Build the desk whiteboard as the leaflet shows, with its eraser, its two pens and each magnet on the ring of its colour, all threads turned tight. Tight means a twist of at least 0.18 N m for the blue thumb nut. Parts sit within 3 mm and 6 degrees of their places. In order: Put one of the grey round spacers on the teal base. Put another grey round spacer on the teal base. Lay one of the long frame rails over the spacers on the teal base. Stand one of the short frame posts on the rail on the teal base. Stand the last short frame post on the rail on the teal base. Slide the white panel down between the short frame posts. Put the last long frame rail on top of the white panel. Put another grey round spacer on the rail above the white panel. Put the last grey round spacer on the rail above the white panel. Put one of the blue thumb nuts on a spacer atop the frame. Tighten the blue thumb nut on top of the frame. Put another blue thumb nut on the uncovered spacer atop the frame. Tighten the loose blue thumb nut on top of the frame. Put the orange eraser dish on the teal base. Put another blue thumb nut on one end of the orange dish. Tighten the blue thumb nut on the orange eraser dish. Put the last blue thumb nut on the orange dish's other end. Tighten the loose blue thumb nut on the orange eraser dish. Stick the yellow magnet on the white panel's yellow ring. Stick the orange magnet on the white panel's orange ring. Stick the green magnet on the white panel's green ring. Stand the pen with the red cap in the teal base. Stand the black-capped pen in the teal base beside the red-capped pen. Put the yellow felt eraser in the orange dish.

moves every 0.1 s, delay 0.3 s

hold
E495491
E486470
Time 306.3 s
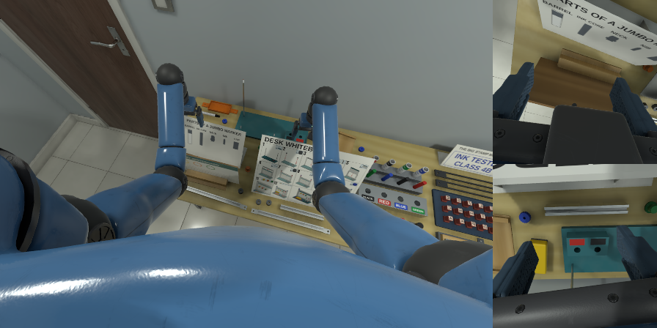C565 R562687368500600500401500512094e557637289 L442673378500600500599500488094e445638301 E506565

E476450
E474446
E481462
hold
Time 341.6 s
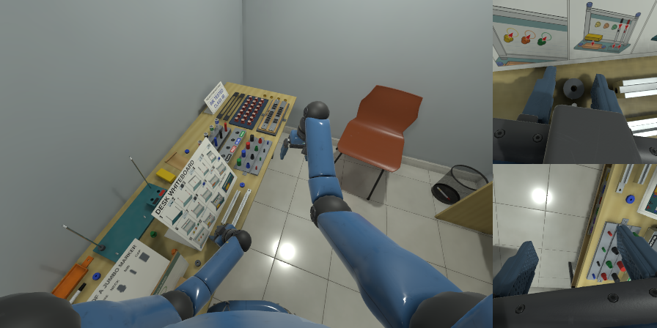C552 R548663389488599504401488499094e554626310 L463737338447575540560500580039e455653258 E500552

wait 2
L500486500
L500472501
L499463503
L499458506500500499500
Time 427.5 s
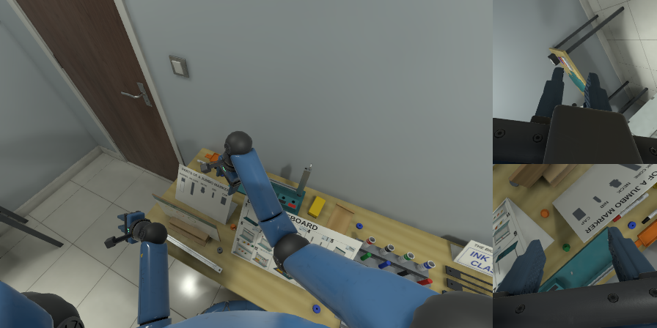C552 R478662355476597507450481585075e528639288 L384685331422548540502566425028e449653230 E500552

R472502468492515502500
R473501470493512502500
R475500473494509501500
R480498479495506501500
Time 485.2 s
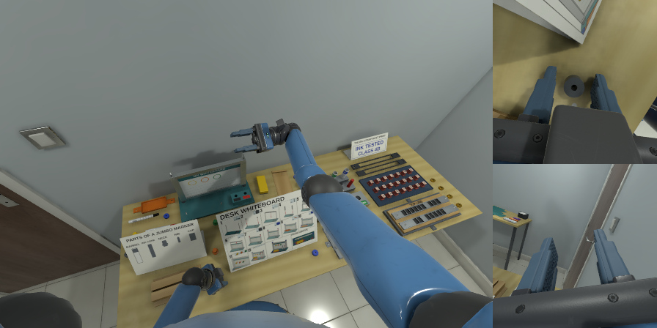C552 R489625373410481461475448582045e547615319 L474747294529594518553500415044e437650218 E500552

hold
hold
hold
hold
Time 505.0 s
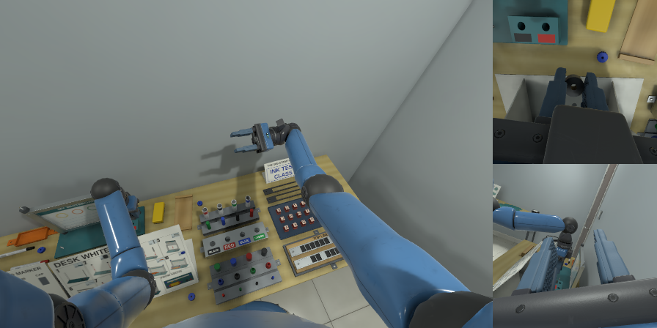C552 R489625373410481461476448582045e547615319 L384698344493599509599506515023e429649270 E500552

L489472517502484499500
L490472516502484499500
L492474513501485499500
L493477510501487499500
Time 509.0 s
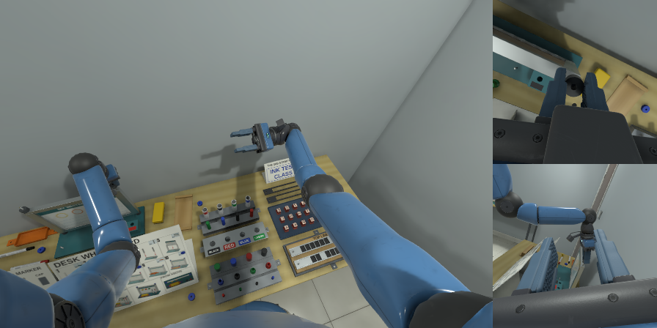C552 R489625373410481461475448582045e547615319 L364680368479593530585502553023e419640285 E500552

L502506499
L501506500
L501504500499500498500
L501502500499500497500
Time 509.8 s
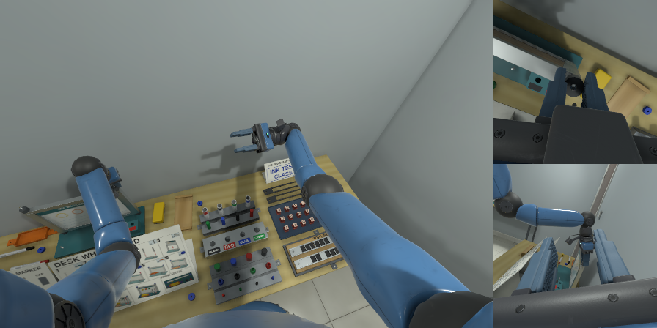C552 R489625373410481461475448582045e547615319 L364684369480593530585501553023e419641285 E500552

L500499500
hold
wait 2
L500502500
L500504500
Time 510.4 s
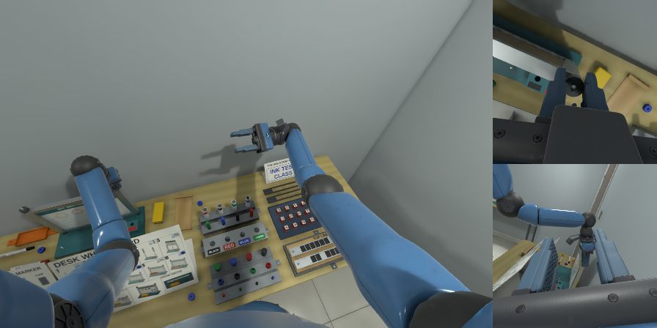C552 R489625373410481461475448582045e547615319 L363685369482594529585500552023e418640285 E500552

hold
hold
hold
L500500500500500500510
hold
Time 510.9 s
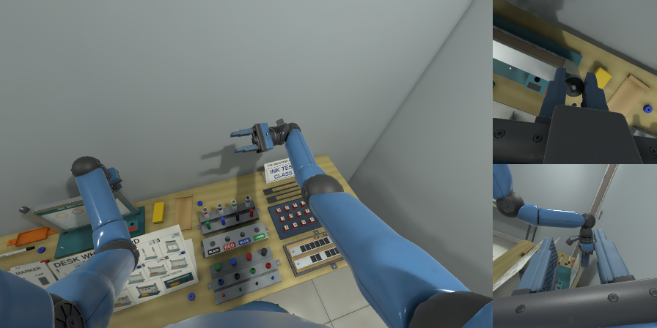C552 R489625373410481461475448582045e547615319 L363686369482594529585500552023e418640285 E500552

hold
hold
hold
hold
R505506500503500496500 L502488496
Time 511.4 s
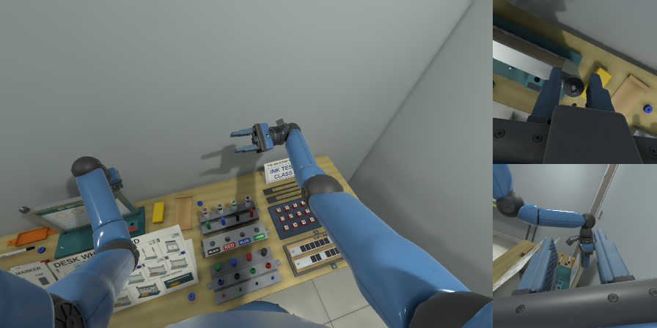C552 R489625373410481461475448582045e547615319 L363686369482594529585500552033e418640285 E500552

R510514500506500492500 L505477493
R514521500509501488500 L506473491
R516526500510501486500 L506474492
R519528501511501486500 L507479493
R520529502512502485500 L510486495500501501500
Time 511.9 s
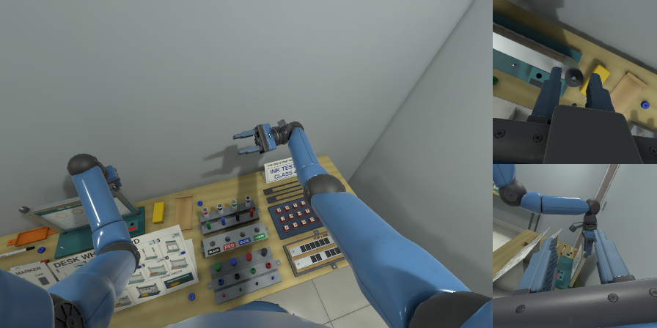C552 R492629373409491461471445579045e549615319 L365680367482594529585500552033e419641284 E500552

R521530502511502485500 L515494498500503503500
R523530503511502485500 L520498501500504505500
R525529504511502485500 L520499501500503505500
R527529505511502484500 L517499500500503504500
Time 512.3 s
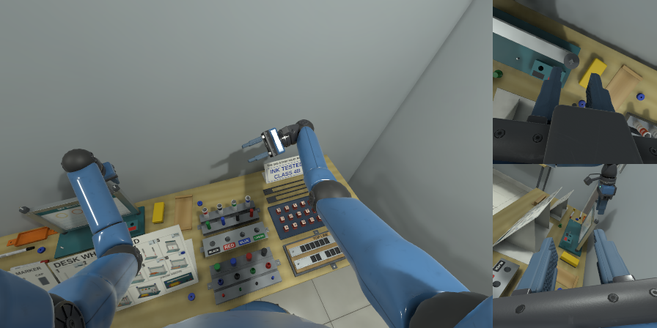C552 R500642374409518464460440570045e553618316 L368672364481594530586502551033e420642283 E500552

R528528505511502484500 L510500499
R529527505511502484500
R531527504511502484500 L499500500500500500500
R531525505510501484500
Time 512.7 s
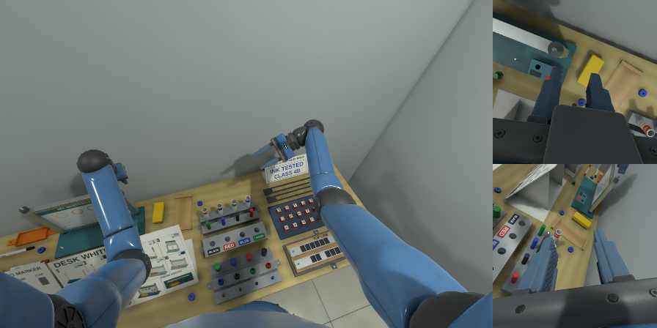C552 R511655376415545472448440561045e556622313 L376671364476592531588507547033e425645280 E500552

R532524505509501484500
R533523504510502484500
R533522503509502485500
R531519503508501485500
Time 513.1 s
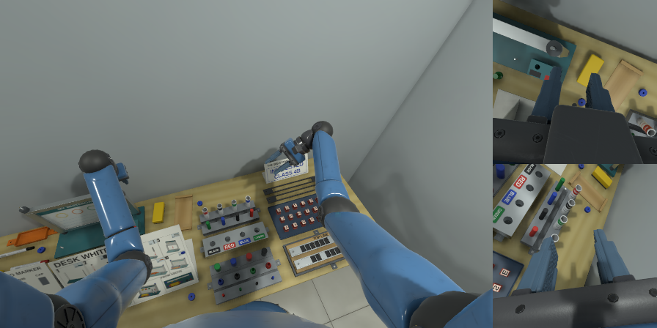C552 R525666378428567482436445553045e559627309 L377671364476592531588507547033e426645280 E500552

R527516503507500486500
R522513502506500488500
R518509502505501491500
R514506502504501494500
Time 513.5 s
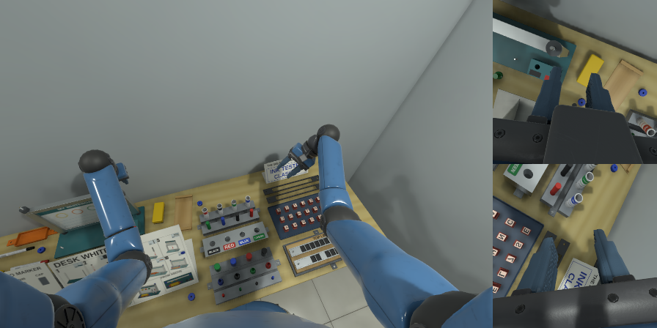C552 R539676379446584494425455548045e560631304 L376671364476592531588507547033e426645280 E500552

R507503500502500496500
R502501499
hold
hold
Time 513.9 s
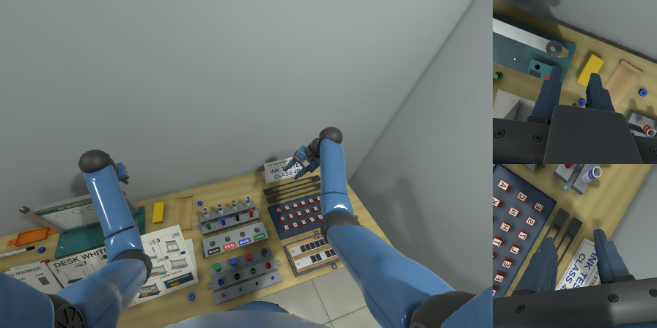C552 R547680380456590500420461546045e561633301 L376671364476592531588507547033e426645280 E500552

hold
hold
R500500500
R499500500
R499500500
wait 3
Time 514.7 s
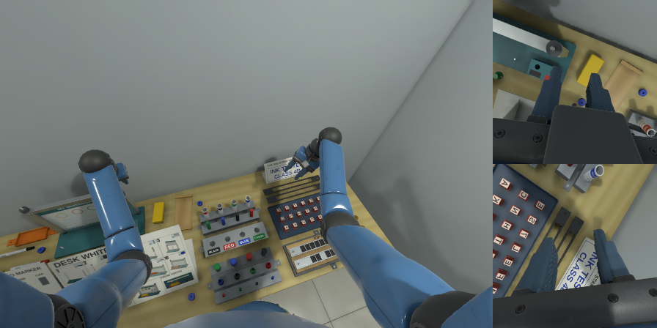C552 R546680380457590500420462546045e561634301 L376671364476592531588507547033e426645280 E500552

B500501505
B500501512
B500501521
L499500499 B500500529
B500501537
B500501545
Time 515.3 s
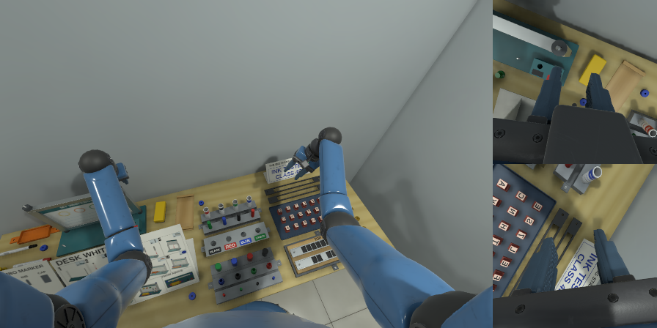C552 R546680380457590500420462546045e560634301 L376671364476592531588508547033e425645280 E500552

B500501552
B500501558
B501501564
B501501569
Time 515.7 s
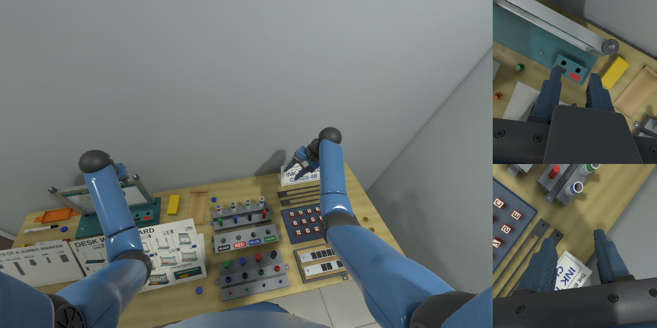C552 R546680380457590500420462546045e559634302 L376671364476592531588508547033e425645279 E500552

B500501573
B500502576
B500502578
B500502580
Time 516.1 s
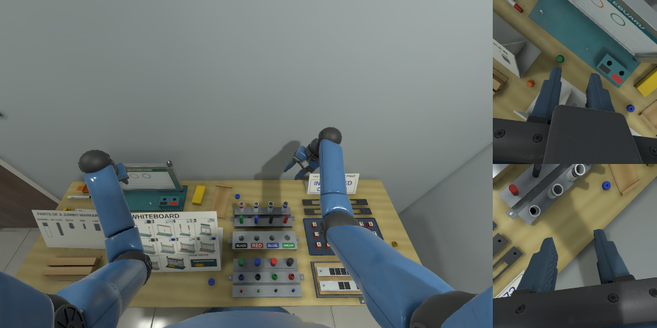C552 R546680380457590500420462546045e561634301 L376671364476592531588507547033e426645280 E500552

B500501581
B501501581
B501501580
B500502577
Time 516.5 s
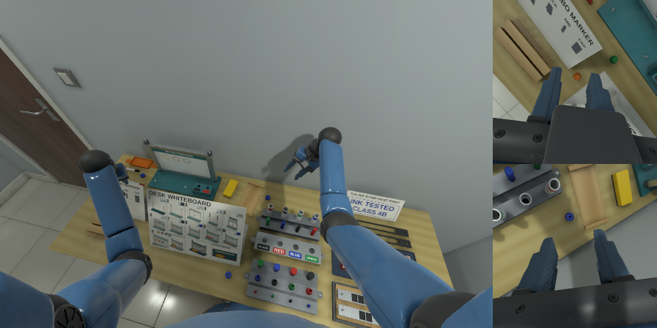C552 R546680380457590500420462546045e561633301 L376671364476592531588507547033e426645280 E500552

B500502574
B500501570
B500501566
B500501560
